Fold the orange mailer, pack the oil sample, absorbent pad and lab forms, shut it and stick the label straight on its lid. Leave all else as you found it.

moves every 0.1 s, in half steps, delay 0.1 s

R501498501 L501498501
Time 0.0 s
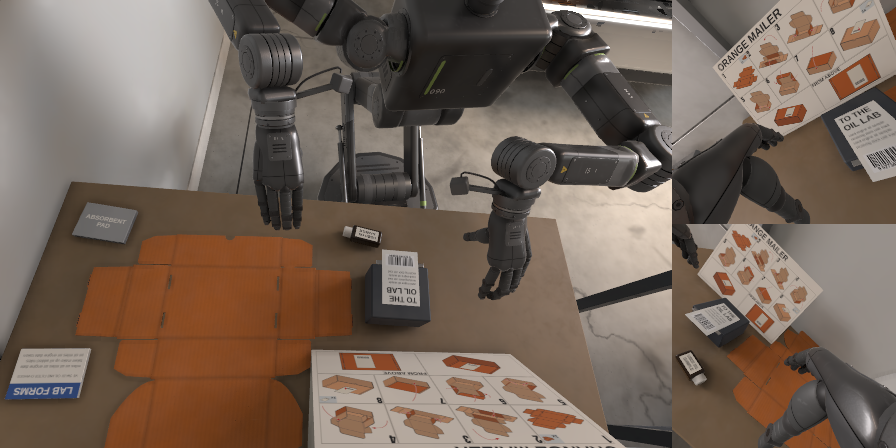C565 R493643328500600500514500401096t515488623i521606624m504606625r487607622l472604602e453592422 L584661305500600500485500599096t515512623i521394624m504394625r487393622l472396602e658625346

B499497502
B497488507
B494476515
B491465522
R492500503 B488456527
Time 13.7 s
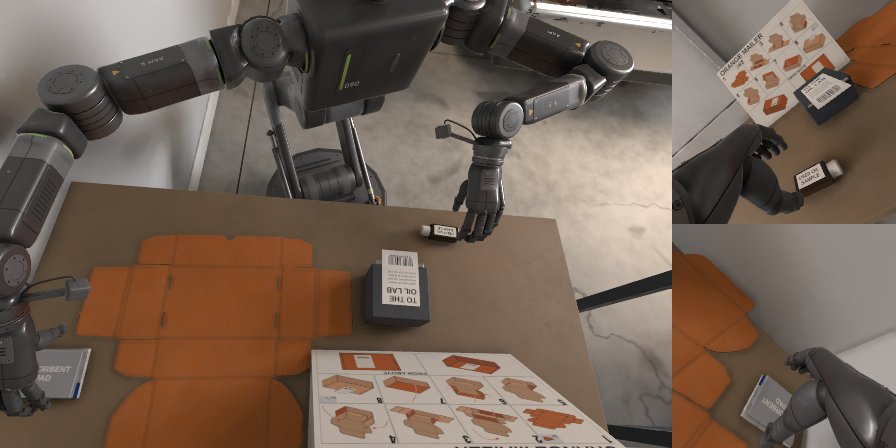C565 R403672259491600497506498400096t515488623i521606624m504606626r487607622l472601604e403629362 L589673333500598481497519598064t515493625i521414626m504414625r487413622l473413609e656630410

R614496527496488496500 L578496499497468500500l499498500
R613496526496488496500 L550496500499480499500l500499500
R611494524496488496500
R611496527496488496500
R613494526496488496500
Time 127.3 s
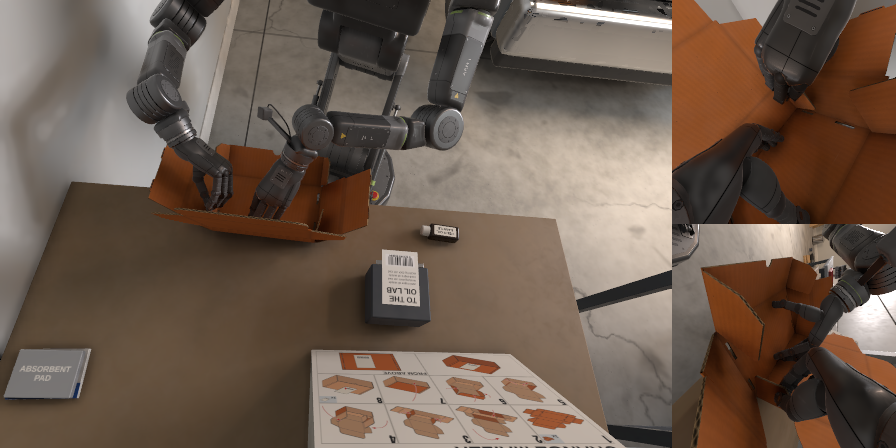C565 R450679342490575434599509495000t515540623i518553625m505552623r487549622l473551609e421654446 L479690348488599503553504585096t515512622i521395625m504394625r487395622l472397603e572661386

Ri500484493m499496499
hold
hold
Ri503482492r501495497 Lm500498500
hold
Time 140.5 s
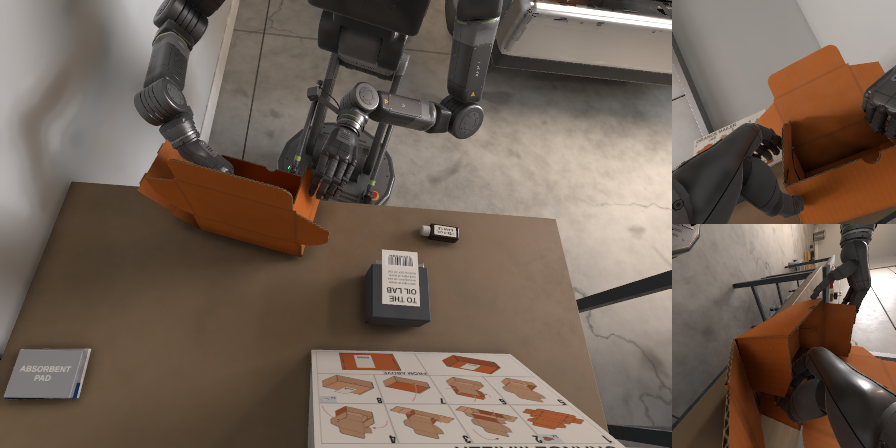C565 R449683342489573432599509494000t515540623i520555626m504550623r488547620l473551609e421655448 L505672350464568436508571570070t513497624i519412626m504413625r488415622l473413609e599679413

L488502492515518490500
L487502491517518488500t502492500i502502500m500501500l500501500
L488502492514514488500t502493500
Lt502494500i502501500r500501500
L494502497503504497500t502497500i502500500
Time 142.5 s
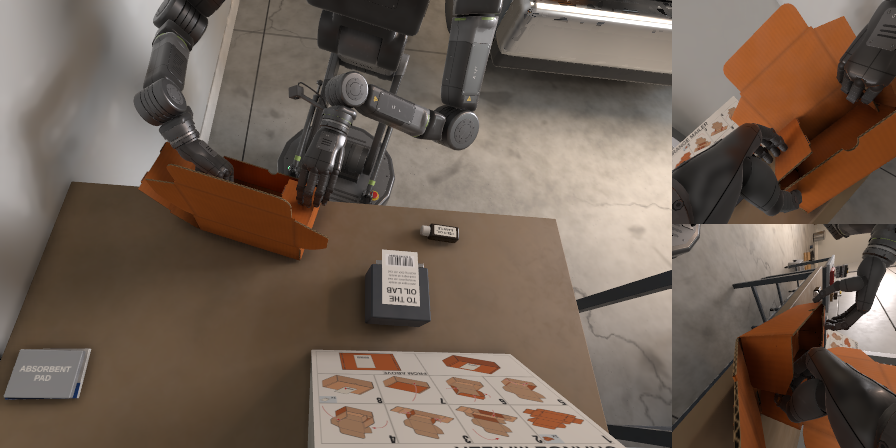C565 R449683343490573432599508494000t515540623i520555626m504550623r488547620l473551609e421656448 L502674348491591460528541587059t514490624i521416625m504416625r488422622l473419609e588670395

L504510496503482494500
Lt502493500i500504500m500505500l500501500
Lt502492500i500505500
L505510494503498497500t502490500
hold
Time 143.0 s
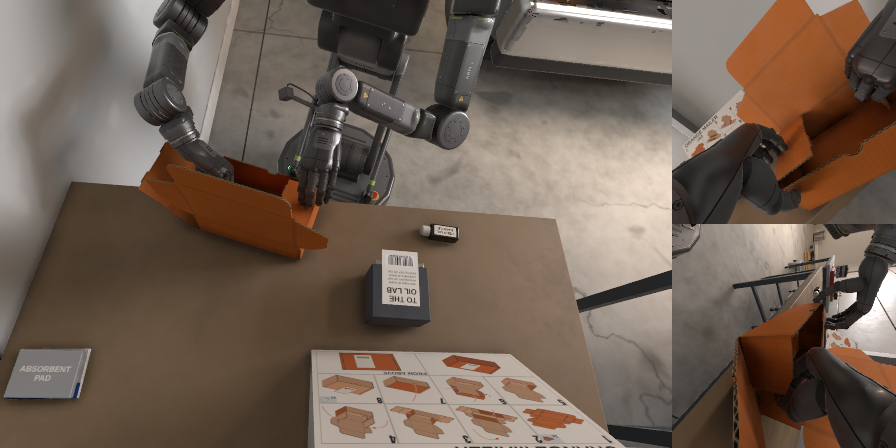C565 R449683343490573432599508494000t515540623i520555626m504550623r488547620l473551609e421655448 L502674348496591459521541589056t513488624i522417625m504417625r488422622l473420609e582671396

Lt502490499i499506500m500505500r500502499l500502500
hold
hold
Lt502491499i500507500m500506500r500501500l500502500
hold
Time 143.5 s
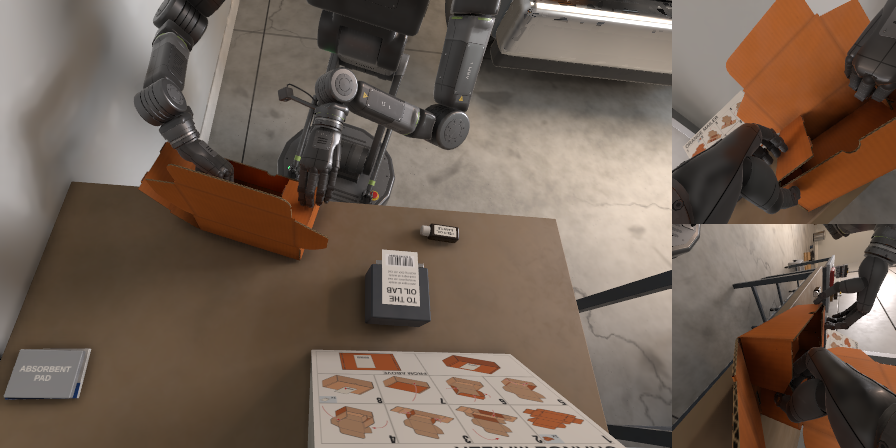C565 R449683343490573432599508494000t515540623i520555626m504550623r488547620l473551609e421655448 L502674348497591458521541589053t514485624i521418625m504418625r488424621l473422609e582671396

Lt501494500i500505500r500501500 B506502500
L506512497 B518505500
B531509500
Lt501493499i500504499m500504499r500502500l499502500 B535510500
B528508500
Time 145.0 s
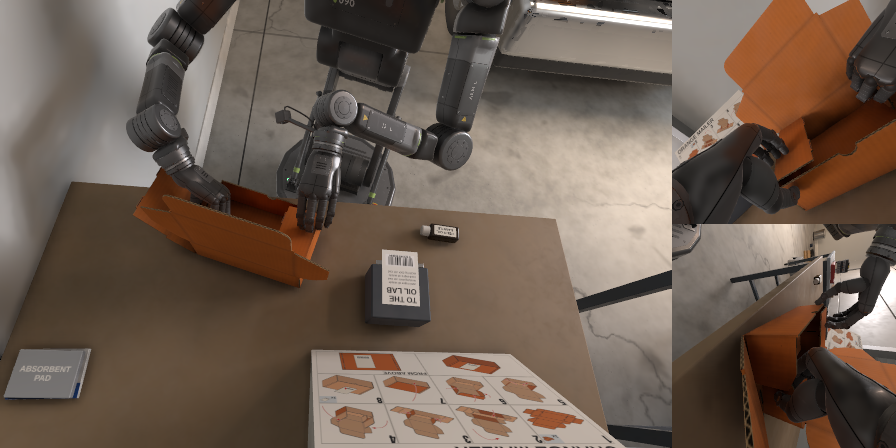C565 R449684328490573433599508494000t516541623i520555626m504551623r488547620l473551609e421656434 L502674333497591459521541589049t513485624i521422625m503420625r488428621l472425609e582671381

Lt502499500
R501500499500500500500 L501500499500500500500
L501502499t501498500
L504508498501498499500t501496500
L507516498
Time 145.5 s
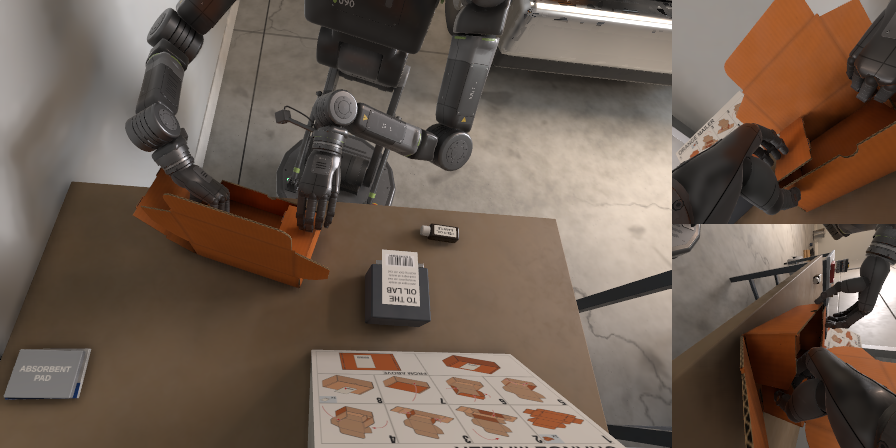C565 R449684328490573432599508494000t517541623i520555626m504551623r488547620l473551609e421656434 L502674332497591458521542588050t514487624i521422625m504422625r488428621l472425609e581671381

L510520498501496496500t501496500
L513522498501496496500
L513524498503496494500i500501500
L513524498503496494500t501495500
L513526498504496493500t500494500i500502500m501505500
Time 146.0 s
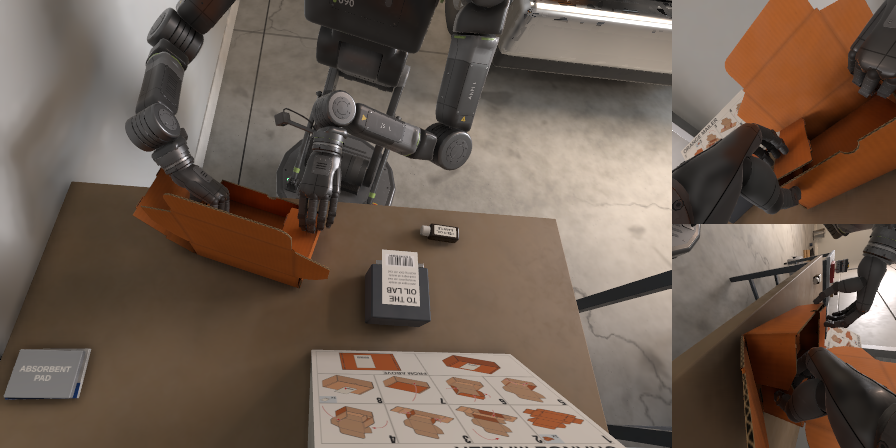C565 R449684328490573432599508494000t517541623i520555626m504551623r488547620l473551609e421656434 L503675332501590456520543588050t515486624i521422625m503419625r488428621l472425609e582671382

L513526498t500492499i500503500m501507500
L514524497505496494500
R504502498 L514524497
Lt500496500i500499500m501508500
Lt499498500m501507500
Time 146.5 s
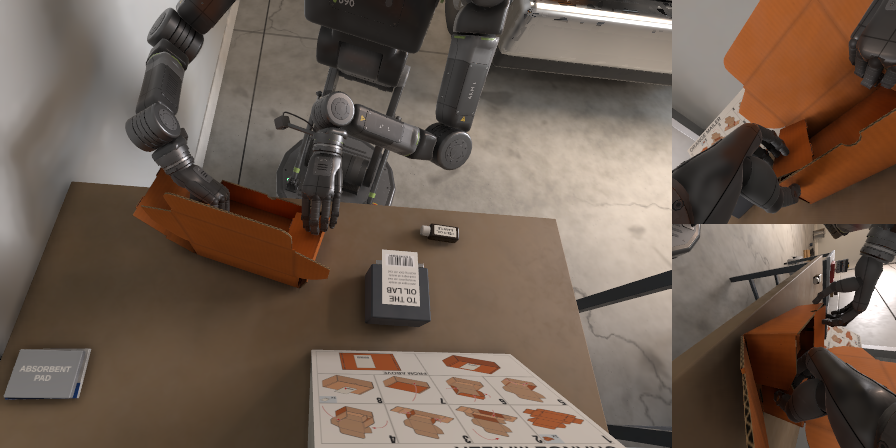C565 R449684328490573432599508494000t517541623i520555626m504551623r488547620l473551609e421656434 L505676332504589455519543588047t516482624i521425625m504418625r487426621l472425609e582671382

Lt499499500i500498500
Lt499500500
Lm500506500
L504522498i500499500
L504524498
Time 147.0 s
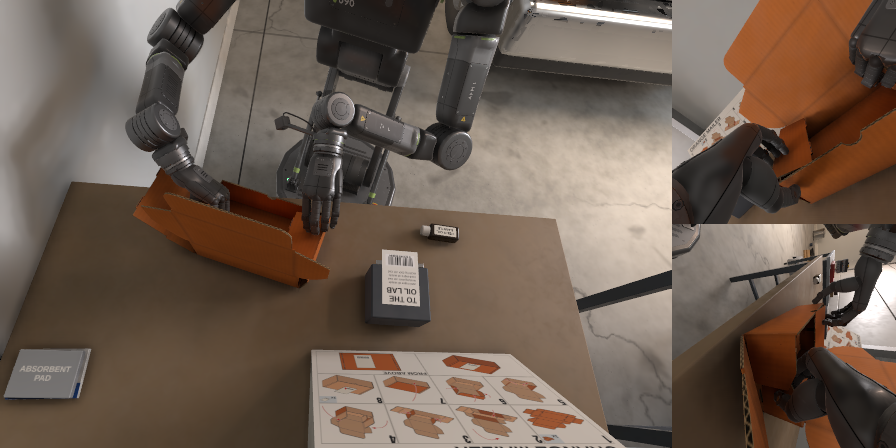C565 R449684328490573432599508494000t517541623i520555626m504551623r488547620l473551609e421656434 L505676332504589455519543588049t515484624i521423625m504418624r487427621l472425609e582671382

L504526498
Lt500497500i500501500m501507501
L506526500t500496500
L506528500
hold
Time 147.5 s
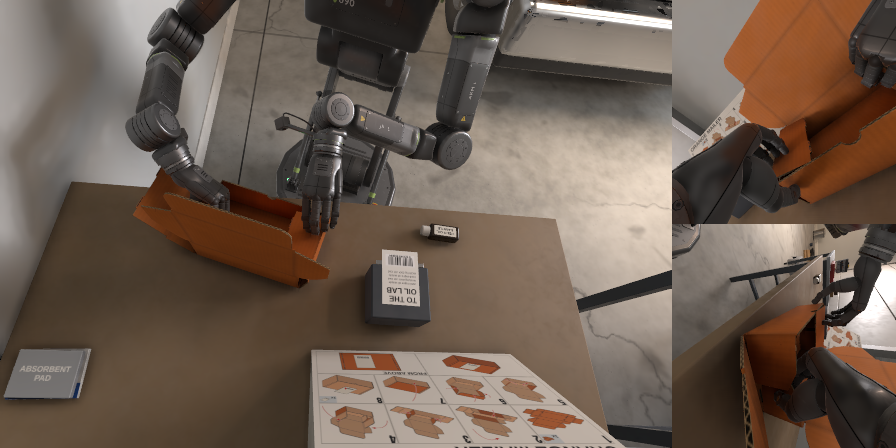C565 R449684328490573432599508494000t517541623i520555626m504551623r488547620l473551609e421656434 L505676332504589455519544588048t515483624i521422625m503417625r487426621l472425609e582671382

Lt500498500
Rt501517493i500487495 Lt500499500m501507501
Rt500506498i500495499m500499500 Lt501500500i499500500
Rt500499500i500501500m500501500r500501500l500501500
Rt500499500i499501500m500502500r500502500l500502500
Rt500499500i500502500m500502500r500503500l500503500 Lt500499500
Rt500499500i500502500m500503500r500503500l500503500 L506528497t500498500i501501500
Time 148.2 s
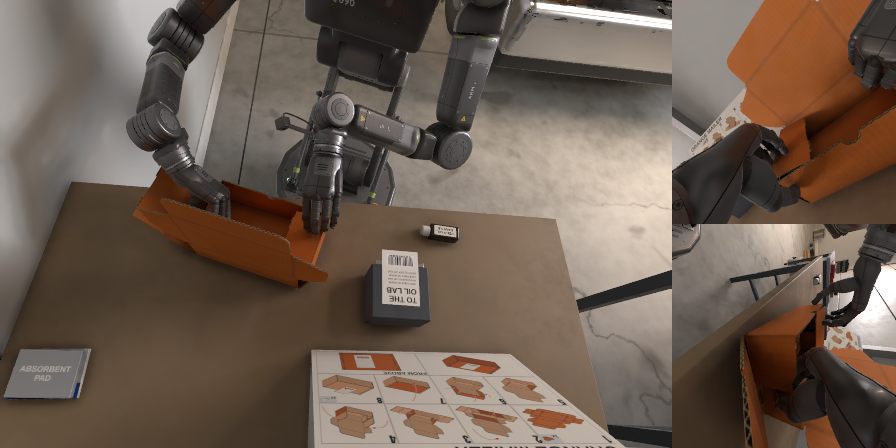C565 R449684328490573432599508494001t516539623i520557626m504552623r488548620l473552609e421656434 L505676332504589454519544588049t515483624i520422625m503417625r487426621l472425609e582671382

Rt500495500i500508500m500506501r500508500l500506500
Rt499487500i500511499m500512501r500514501l500512500
Rt499488501i500509499m500511502r500512501 Li500501500
Ri501504499m500508501r499510501
Rm500504501r499507500l500507500 Lt500499500
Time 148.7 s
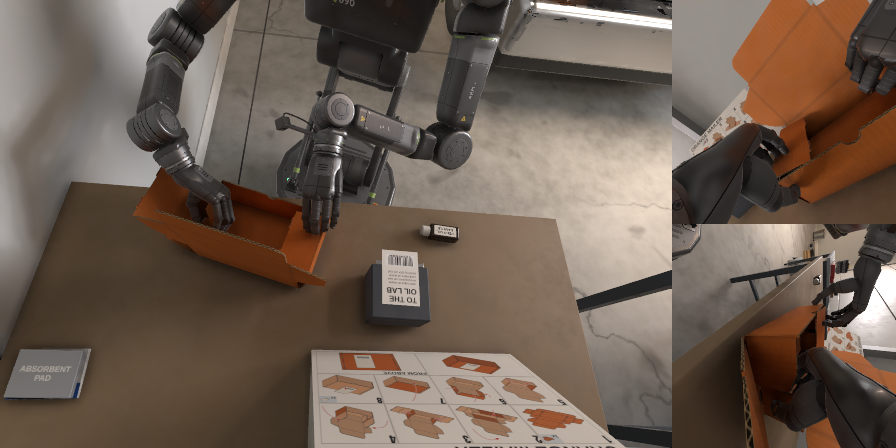C565 R449684328490573432599508494024t516527624i520567625m504564625r488562621l473564609e421656434 L505676332504589454519544588049t515483624i521422625m504417625r487426621l472425609e582671382

hold
Rr500503500
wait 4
R503502497
hold
hold
R505472521t500494500i500506500m500506500r500506500l500506500
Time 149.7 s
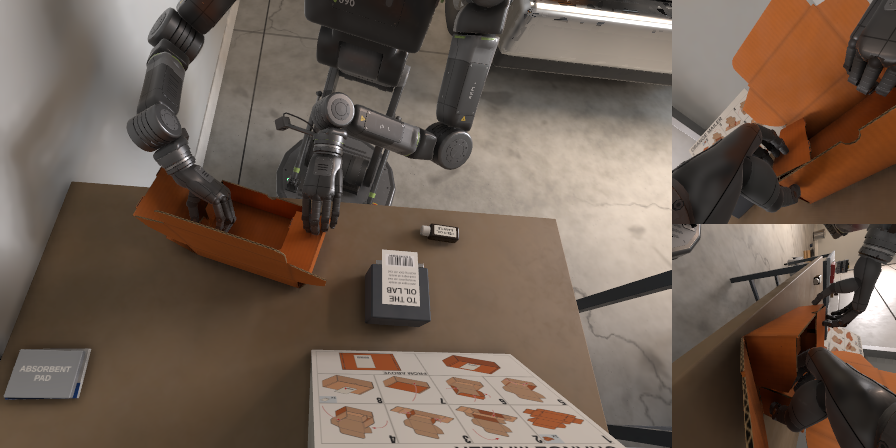C565 R449684328490573432599508494027t515525624i521567625m504567625r488568621l473570609e421656434 L505676332504589454519544588049t515483624i521422625m504417625r487426621l472425609e582671382

R509446544503502497500t500489500i500512500m500512500r500512500l500511500
R506438546510510490500t500484500i500516500m500517500r500513500l500516500
R503450530516516480500t500487500i500514500m500514500r500514500l500511500
R499464513522520474500
R497472503523522472500r500505500l500503500 L506530497
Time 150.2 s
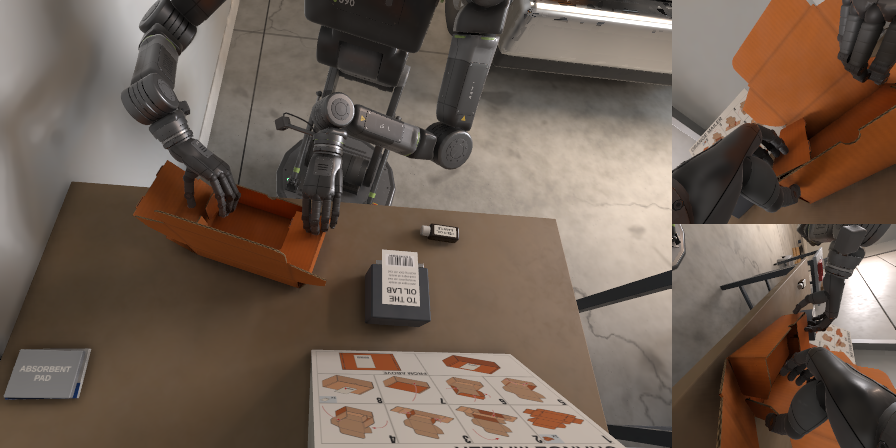C565 R450673337492578438599500487060t515509625i521584625m504584625r488584622l473586610e417653439 L505676332504589454519544588049t515483624i521422625m504417625r487426621l472425609e582671382

R496478499523524472500
R496478499522524471500
R496478499522522471500
R494478497520522472500
R494480497522522474500
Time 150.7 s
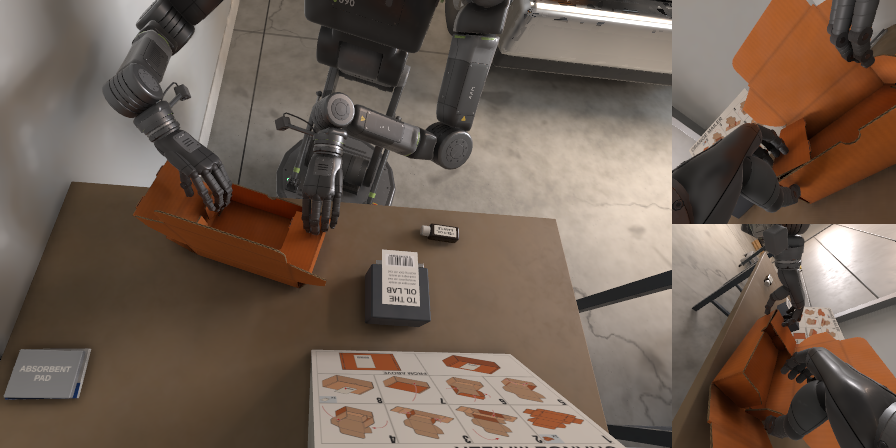C565 R449668339502589455592481467064t515507624i521586625m504586625r488587621l473589609e416652437 L505676332504589454519545588049t515483624i521422625m504417625r487426621l472425609e582671382

R496480499522522474500
R496480499523522472500
R496480499523524472500
R493480499522524474500
R494480500520522472500
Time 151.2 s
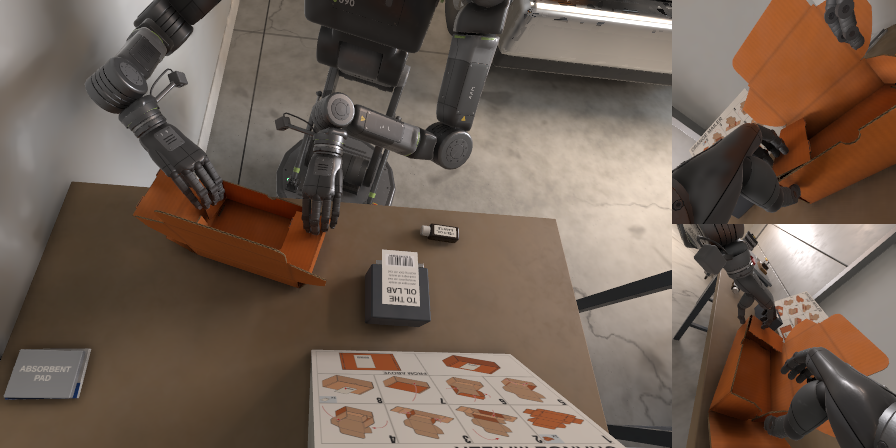C565 R449663340516594471578469445064t515507624i521586625m504586625r488587621l473589609e416650436 L505676332504589454519545588049t515483624i521422625m504417625r487426621l472425609e582671382

R494480500520522472500
R494482500522522474500
R489482503520526475500
R485484508516530477500
R475490515509534484500
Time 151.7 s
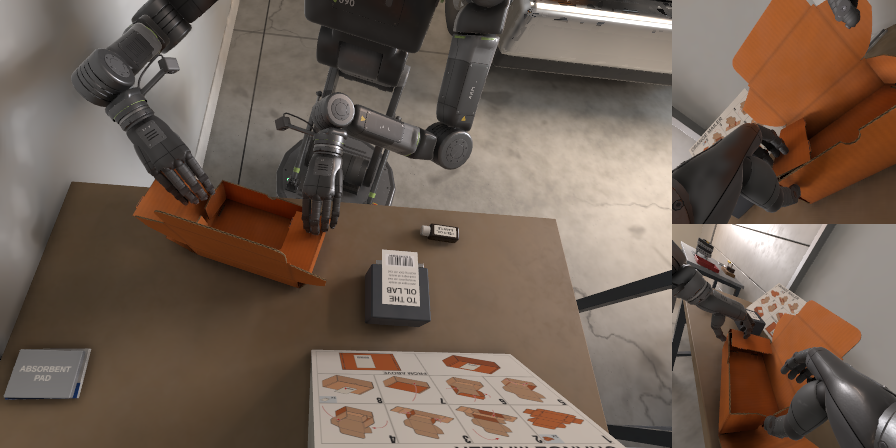C565 R447657342534592482554465423064t515507624i521586625m504586625r488587621l473589609e414650438 L505676332504589454519545588049t515483624i521422625m504417625r487426621l472425609e582671382

R467498521503538491500
R461502527497540497500
R460504528494542500500
R460506528494540503500
R460506528494540503500
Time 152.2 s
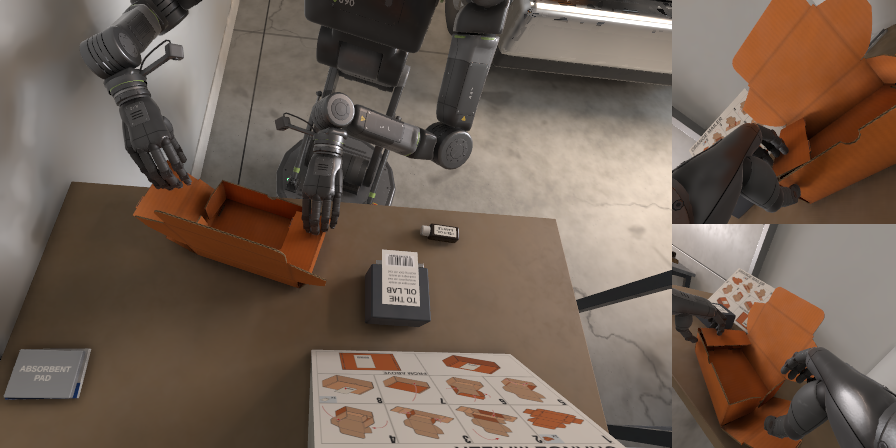C565 R438657348530591471527462411064t515507624i521586625m504586625r488587621l473589609e410650452 L505676332504589454519545588049t515483624i521422625m504417625r487426621l472425609e582671382

R460510528494540503500
R457514528494540503500
R454526529493540502500
R450540527490540502500
R454562526489536500500
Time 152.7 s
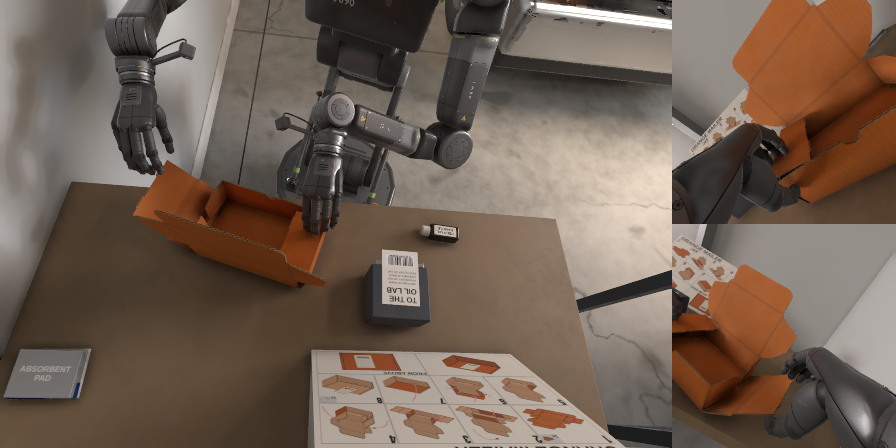C565 R425662356514588456493456410064t515507624i521586625m504586625r488587621l473589609e410651473 L505676332504589454519545588049t515483624i521422625m504417625r487426621l472425609e582671382

R465574520490528499500
R495570506493508499500
R525550488499486499500
R544522476506470500500
R550494473510462501500
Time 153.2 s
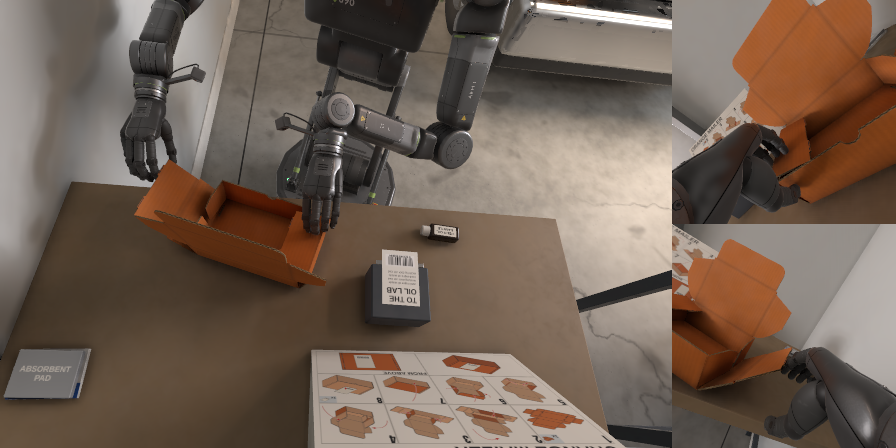C565 R425675357515586452491452412064t515507624i521586625m504586625r488587621l473589609e414655478 L505676332504589454519545588049t515483624i521422625m504417625r487426621l472425609e582671382

R550476473513460504500
R549474474514462505500
R553470470517466511500
R555468467522470515500
R555466467523472519500
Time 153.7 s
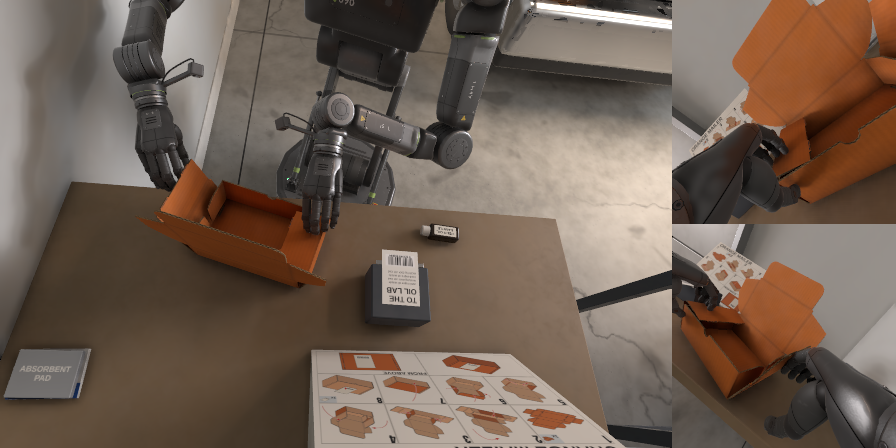C565 R437670352521592467519463409064t515507624i521586625m504586625r488587621l473589609e408648466 L505676332504589454519545588049t515483624i521422625m504417625r487426621l472425609e582671382

R551470468521472522500
R541478470512470525500
R533488473504470525500
R529498475499468524500i500501500 Li500501500
R527508476495466523500
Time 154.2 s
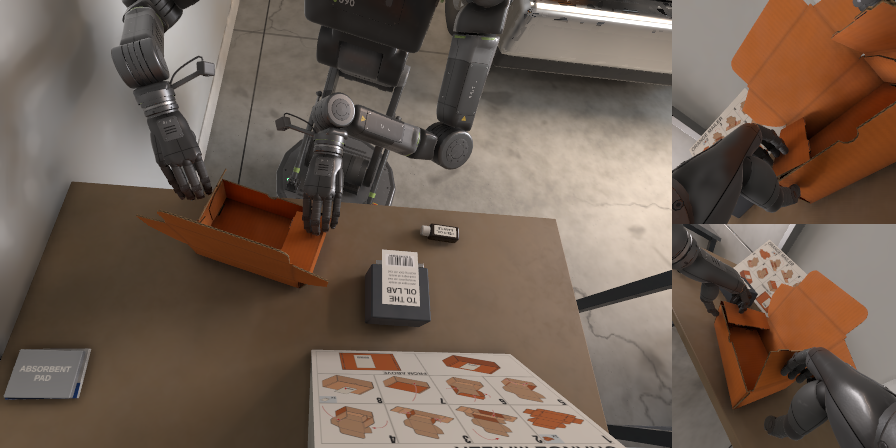C565 R446665346508598481546480414062t515507624i520583625m504586625r488587621l473589609e409646446 L505676332504589454518545588049t515483624i521422625m503417625r487426621l472425609e582671382

R526514475492466523500i501505500
R525518476491466522500
R520522478491466522500i502507500
R513524480489464520500i502507500
R509526481488466519500i502507500
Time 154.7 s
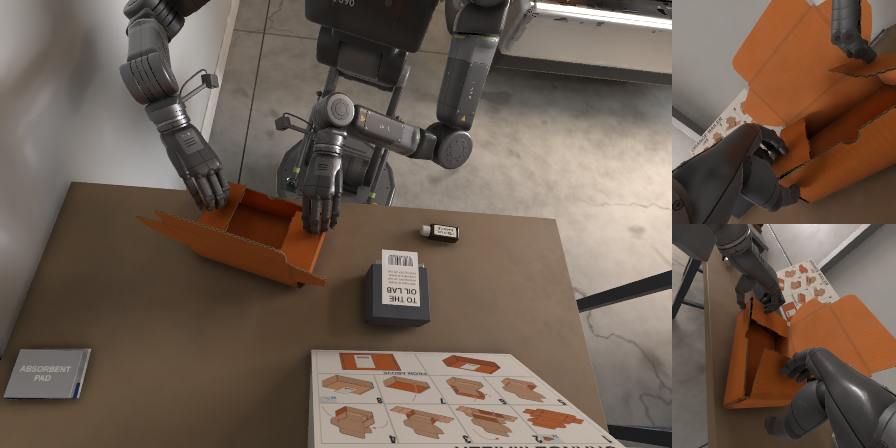C565 R451668341495596474575486435064t515507624i521585625m504586625r488587621l473589609e412646437 L505676332504589454519545588049t515483624i521422625m504417625r487426621l472425609e582671382

R505526483486466517500
R502526483484466518500
R499526483482468516500i500502500
R497530486478470515500i500501500
R495530487476472514500i499499500
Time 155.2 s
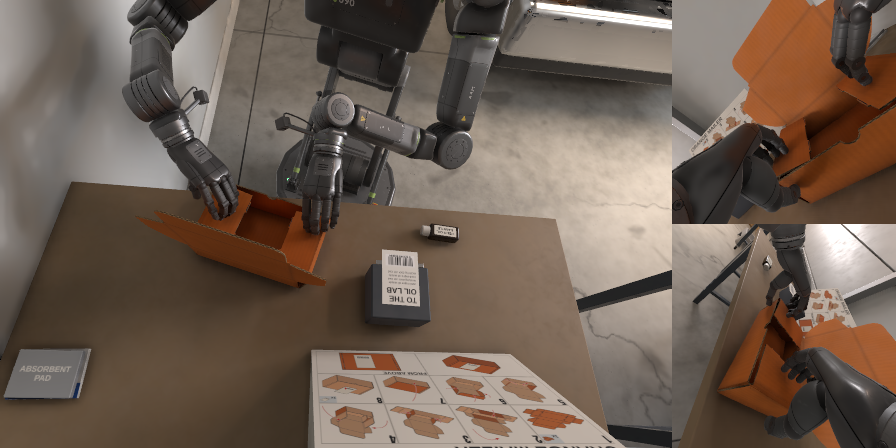C565 R452674337491590457591490460066t515507624i522590625m504586625r488587621l473589609e414648437 L505676332504589454519545587049t515483624i521422625m504417625r487426621l472425609e582671382

R494530489475476512500
R495524490476482511500i499497501
R495516493483490506500
R497508494494496503500i500496501
Ri500496500
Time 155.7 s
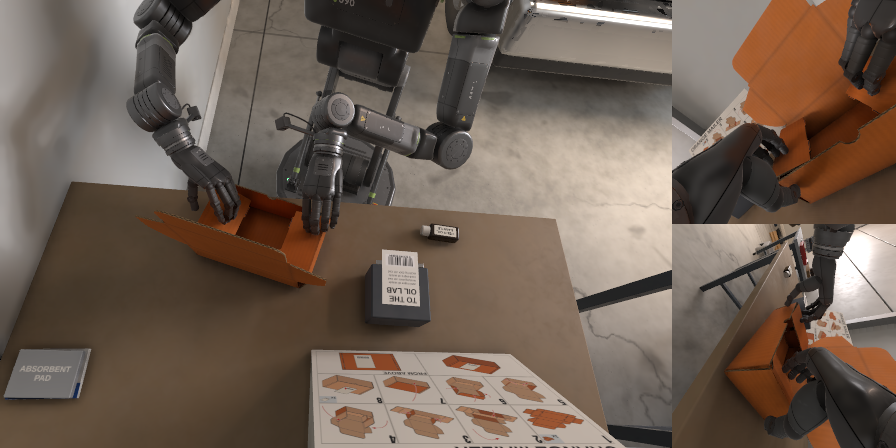C565 R451678336493581442596491475066t515507624i521590626m504586625r488587621l473589609e414651440 L505676332504589454519545587049t515483624i521422625m504417625r487426621l472425609e582671382

Ri500495500 Lt500498500
Ri501495500
Ri501495500
R497512494493502502500i501494500 Lt500499500
R493524493482502502500
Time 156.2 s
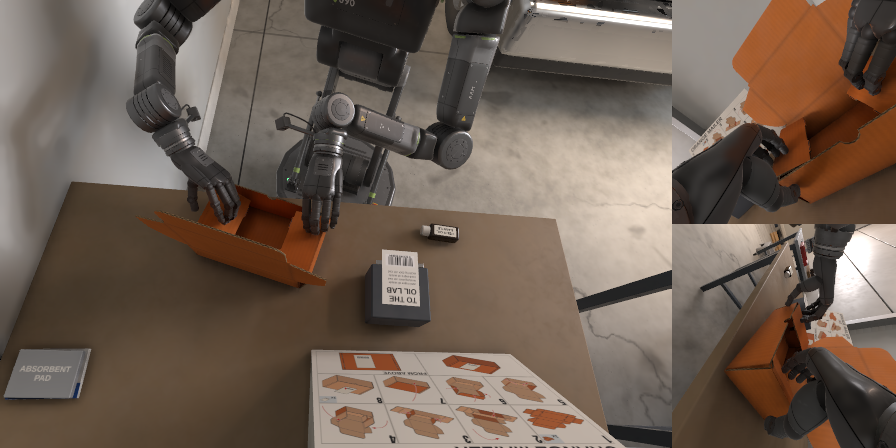C565 R451678335493581442596491475065t515507624i521588626m504586625r488587621l473589609e414651440 L505676332504589454519545587049t515483625i521422625m504417625r487426621l472425609e582671382

R487534491477502504500i500494500 Lt500500499
R484538485479502505500
R488538483485502505500 Li500501500
R492534488 Lt500497500i500502500m500506500r500495500l500494500
R497522492 Lt500494500i500503500
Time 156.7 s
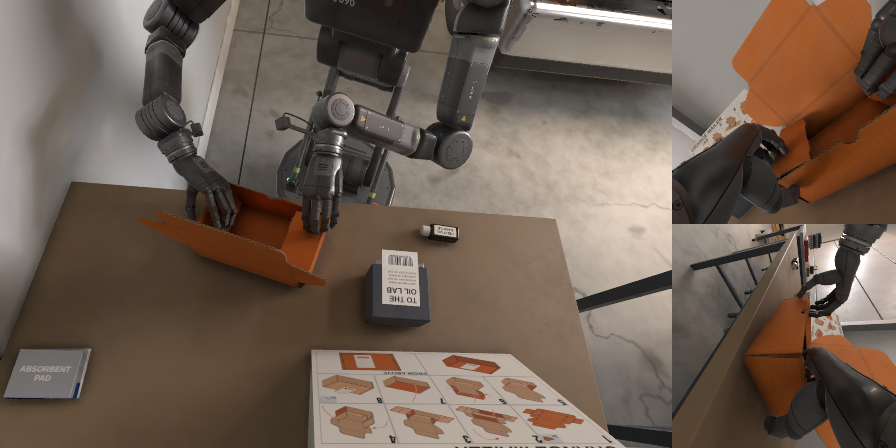C565 R448686333490571430596489475063t515507624i521585625m504586625r488587621l473589609e417656445 L505676332504589454519545588049t515483624i521422625m504417625r487426621l472424610e582671382

R500512494499500501500i500498500 Lt501493500i500504500m501509500r500502500l500501500
Lt501495500i500504500m501509500
Lt501497500i500504500
Ri500499500 L504530496t500498500i500503500m501508501
Rt501510500i500489500m500490500 Lt500499500i500502500
Rt503525500i500487500m500491502
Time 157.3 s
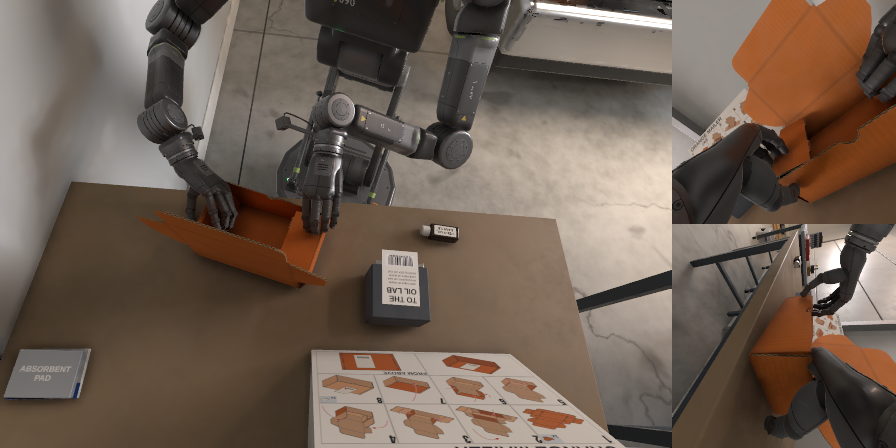C565 R448687333490570430596489475063t515507624i521585625m504586625r488587621l473589609e417657445 L505676332504589454519545588048t515482624i521421625m503417625r487425621l472425609e582671382

Rt503529498i500488500m500484496 Lt501500500i500501500
Rt503530495m500484495
Rt504529493m500484495
Rt504526491i500496500m501485494
Rt504530488i500495500m501485494 Lt500499500
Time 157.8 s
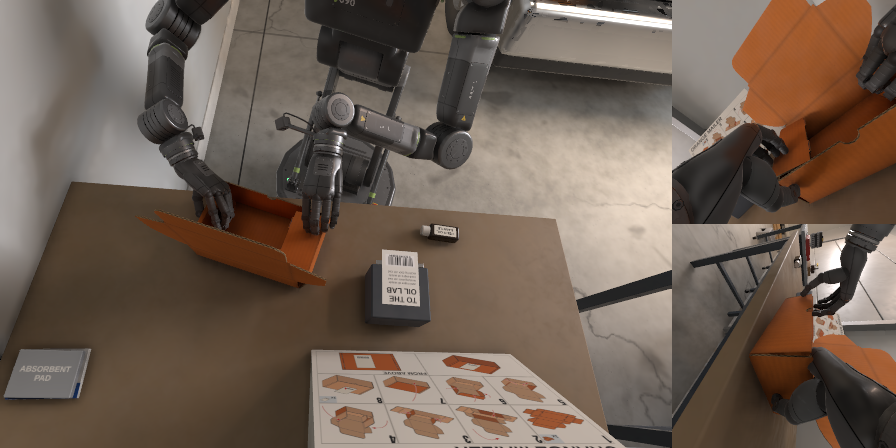C565 R448687333489571430596490475020t519537624i521575626m503570623r488587621l473589609e417657445 L505676332504589454519545588049t515483624i521421625m503417625r487425622l472425610e582671382

Rt503531486
Rt501531485
Rt500532485
hold
hold
hold
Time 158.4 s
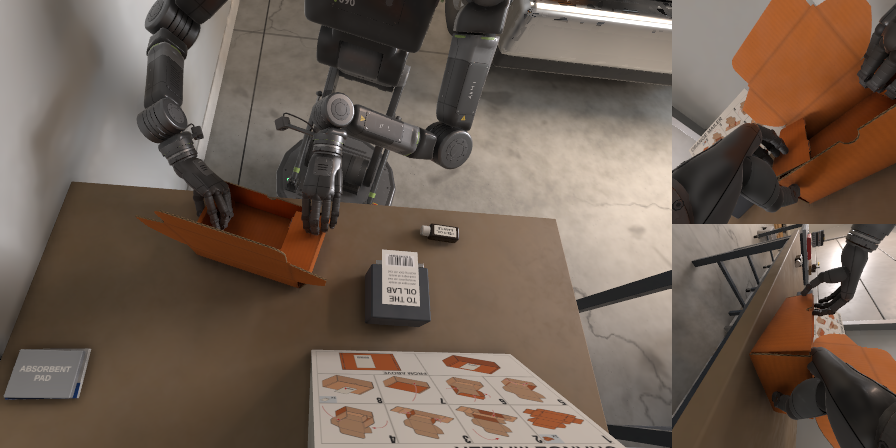C565 R447687333488571430596490474018t518540624i521575626m504571623r488587621l473589609e417656445 L505676332504589454519545588049t515483624i521421625m503417625r487425622l472425610e582671382

R504508496t498508497i499493499m500502502r500496500l500498500
R504512496t498508496i499489498m500500501r500490500l500493500
R504516496t499516493i499485497m500497500r500485500l500488500
R501518496t500519492i500486497r500484500l499485499
R501518496l499488499
R501520496 Li500502500
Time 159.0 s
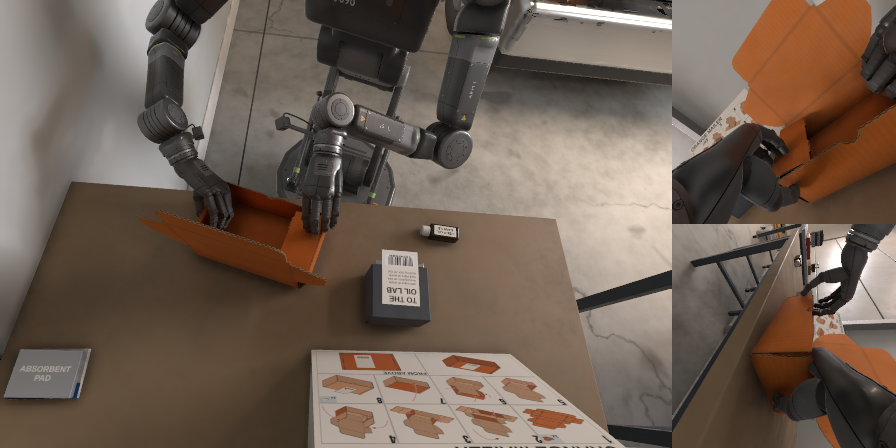C565 R447687333489571430596490474019t517538624i521574626m504572625r488572622l473576610e417657445 L505676332504589454519545588049t515483624i521421625m503417625r487425622l472425609e582671382

Ri500488497 Lm501508500
R501522496r500497499
Ri500486497
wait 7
R501506496500498500500t500512496i500491499m500498500r500498500
R503510497499498501500t500503499i500498500m500499500r500499500
R503508497t500499500i500501500m500501500r500501500l500501500
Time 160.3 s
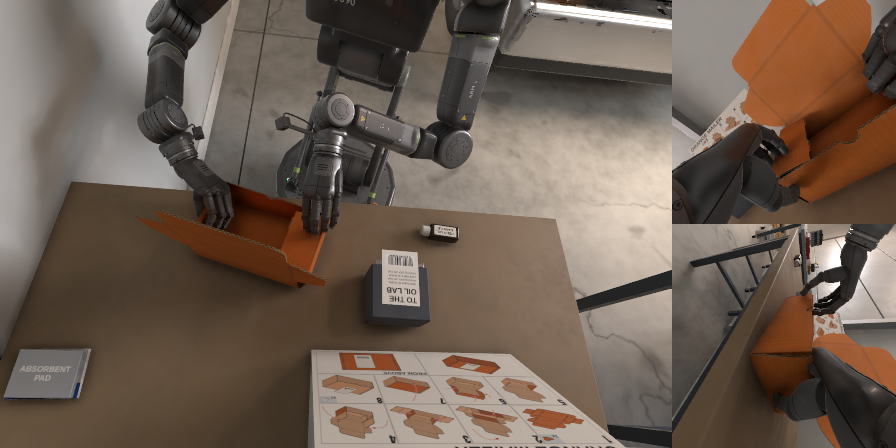C565 R447687333489572431596490474020t517538624i521574626m503572625r487569622l472569609e417657445 L505676332504589454519545588049t515483624i521422625m503417625r487425621l472425610e582671382

R504502498t500499500i500501500m500502500r500502500l500502500
R504498498t500499500i500502500m500503500r500503500l500503500
R506494500t500498500i500502500m500503500r500503500l500503500
R504490501t499490499i500506499m500506500r500506500l500507500 Li500501500
R503488500t498478499i500510499m500510500r500509500l500508500
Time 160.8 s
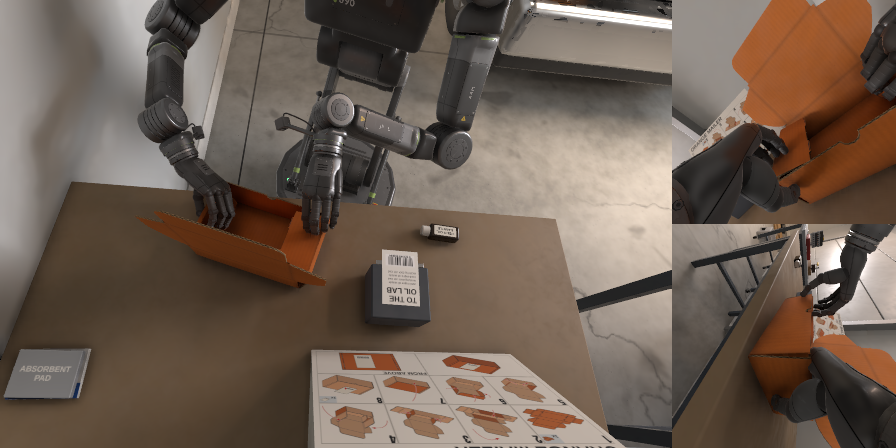C565 R448687333489571430596490474027t517535625i521578626m503575625r487571622l472572609e417657445 L505676332504589454519545588049t515483624i521422625m503417625r487426621l472425610e582671382

Ri500509499m500507500r500507500
Rt499488500i500506499m501503500r500503500l500504500
Rt499497500m501498500
Ri501500500m500497500
Ri501498500m500496500
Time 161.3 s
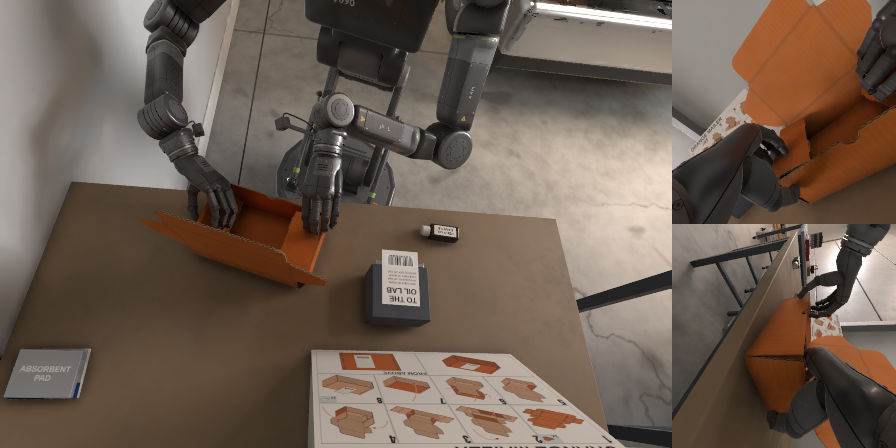C565 R448685333489570430596490475057t515514624i520590624m504582625r487579622l472581609e416656446 L505676332504589454519545588049t515483624i521422625m503417625r487426621l472425610e582671382

Rt500501500i501497500
Ri501496500m500496500
Ri500496501
hold
Ri500497501
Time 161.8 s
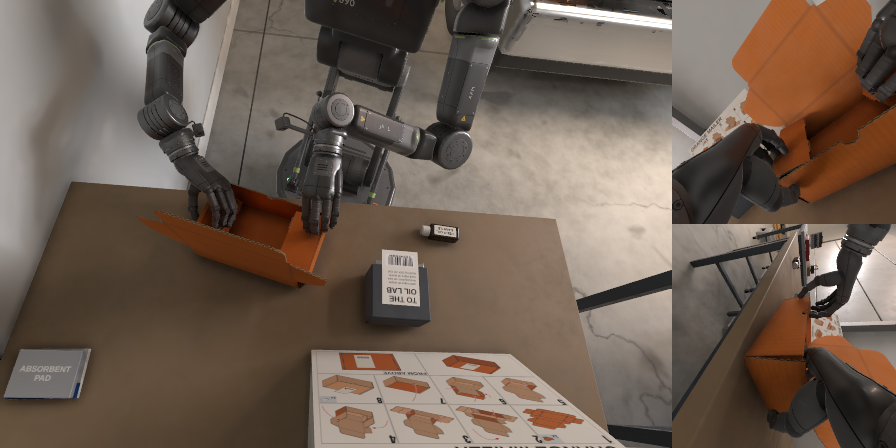C565 R448685333489570430596490475053t515515624i522587625m504580625r487579622l472581609e416656446 L505676332504589454519545588049t515483624i521422625m503417625r487426621l472425610e582671382

Rm500498500
Ri500497500 Lt500498500
hold
R500502494507500498500
R500502494520500499500i499498500
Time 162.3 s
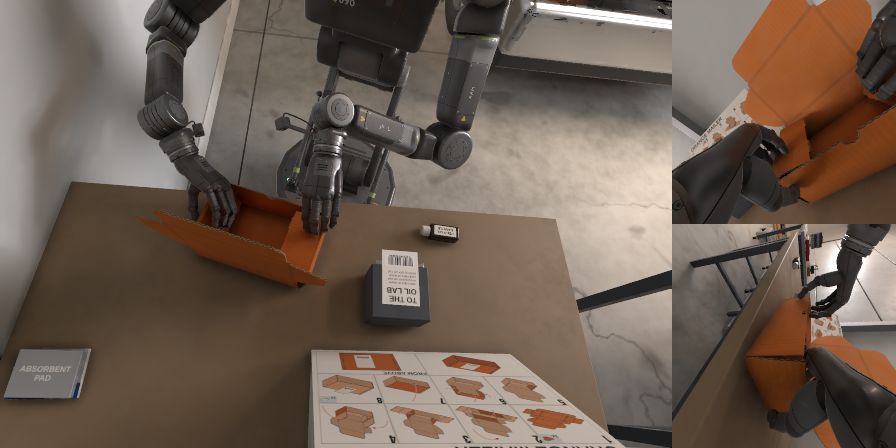C565 R448685334489570430596490475052t515515624i522586625m504579625r487579622l472581609e416656445 L505676332504589454519545588049t515483624i521422625m503417625r487426621l472425610e582671382

R501502493528498499500
R500502492533498500500m501499500 Lt500499500
R500504492535498500500
R501504490538500500500
R503504491538500500500i500501500
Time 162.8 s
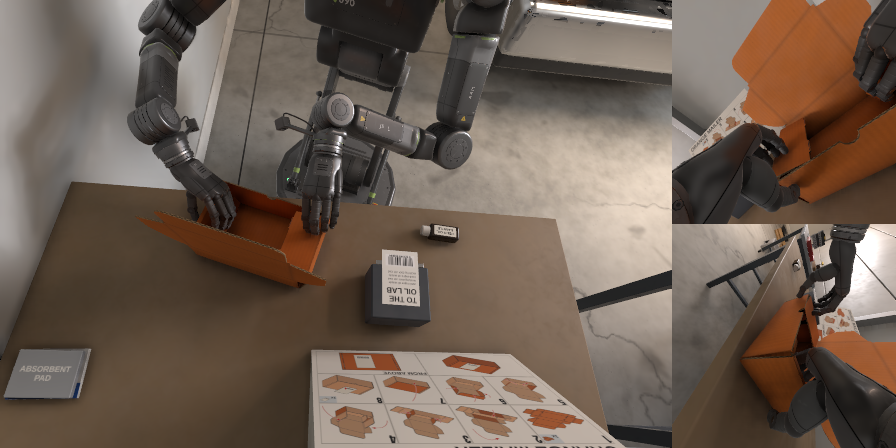C565 R448686333490586449597496474051t515515624i521584625m504578625r487579622l472581609e417651434 L505676332504589454519545588049t515483624i521422625m503417625r487425621l472425610e582671382

R501504493537498499500m500500501
R500504492537498499500i501500500
R500504492535498500500i500498500
R503504491535500500500i500497500m500499499
R501504493533500500500i500496500
